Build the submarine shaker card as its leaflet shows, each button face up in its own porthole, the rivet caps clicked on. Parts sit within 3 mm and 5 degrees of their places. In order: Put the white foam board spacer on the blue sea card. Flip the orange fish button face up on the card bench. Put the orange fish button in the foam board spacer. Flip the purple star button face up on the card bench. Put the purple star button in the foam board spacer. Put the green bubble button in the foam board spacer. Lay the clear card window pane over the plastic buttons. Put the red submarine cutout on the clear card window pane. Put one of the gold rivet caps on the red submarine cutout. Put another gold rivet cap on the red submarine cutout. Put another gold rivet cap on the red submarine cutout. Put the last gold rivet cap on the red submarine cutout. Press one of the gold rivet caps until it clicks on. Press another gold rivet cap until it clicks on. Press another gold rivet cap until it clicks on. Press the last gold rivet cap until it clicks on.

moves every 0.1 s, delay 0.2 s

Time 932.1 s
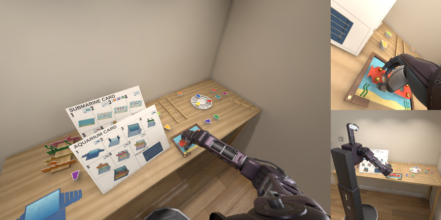C546 R530668346500600500463500593031t513517605i520564606m505556605r492533556l482532550e582608276

Rt500505500i500493500m500495500
Rt500505500i500493500m500494500
Rt500505500i500493500m500494500
Rt500505500i500493500m500494500
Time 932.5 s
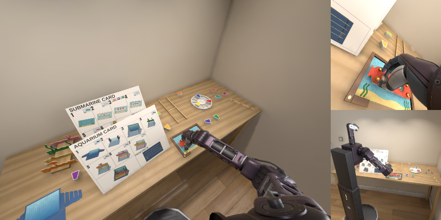C546 R530668346500600500463500593018t513522605i520556606m505550606r492533556l482532550e582608276

Rt500505500i500493500m500494500
Rt500505500i500493500
Rt500506499i500493499
Rt500506500
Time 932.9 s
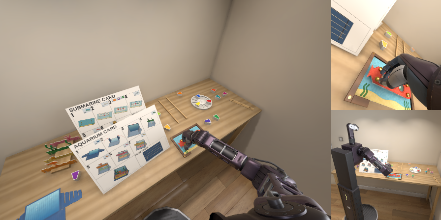C546 R530668346500600500463500593004t513528605i520548606m505543606r492533556l482532550e582608276

Rt500505500
Rt500505500
Rt500508497i499495499m500496498r500500499
Rt502518492i497491497m499492495r500500498l500501498
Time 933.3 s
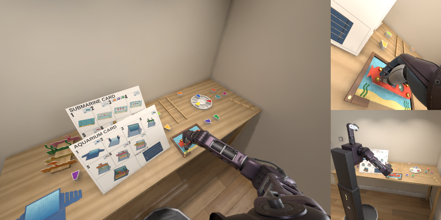C546 R530668346500600500463500593000t513534605i520543605m505542606r492533556l482532550e582608276

Rt501509496i498495498m499495497r500500497l501501498
Rt500502499i499498499m500499499l501501498
R498500498r500500498l500500498
R493503491r500500498l500500498
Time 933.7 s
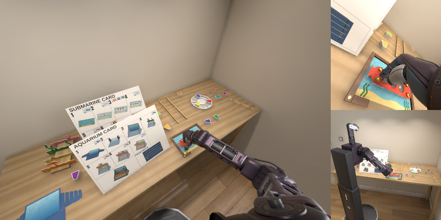C546 R530668346500600500463500593000t512536604i519541605m505541605r492534553l482533548e582608276

R487506485r500501498
R489508487
R494509493
R498509497i501500500
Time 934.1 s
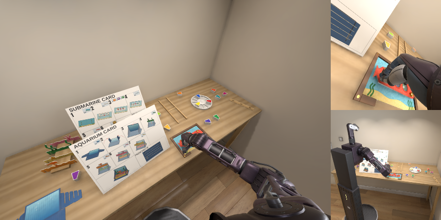C546 R527670343500600500463500593000t512534604i519540605m505541605r492534551l482533546e581610274

R499507499t500504498
hold
R499501500i500501500
hold
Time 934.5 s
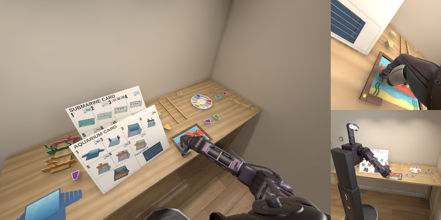C546 R526673342500600500463500593000t512534604i520540605m505541605r492534551l482533546e580611273

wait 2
R500500500
R500499501
R501499502
R501499502
R501499502
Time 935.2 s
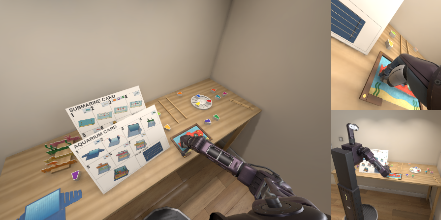C546 R527673342500600500463500593000t512534604i520540605m505541605r492534551l482533546e580612273

hold
hold
hold
hold
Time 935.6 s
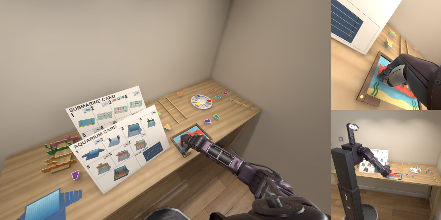C546 R527673343500600500463500593000t512534604i520540605m505541605r492534551l482533546e580611273

R499499499
R498497498
R499493499
R501489501
R506488508
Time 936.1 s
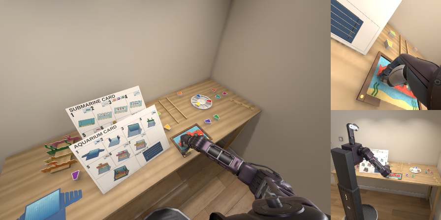C546 R527673343500600500463500593000t512534604i520540605m505541605r492534551l482533546e580611273

R510490513
R508495510
hold
hold
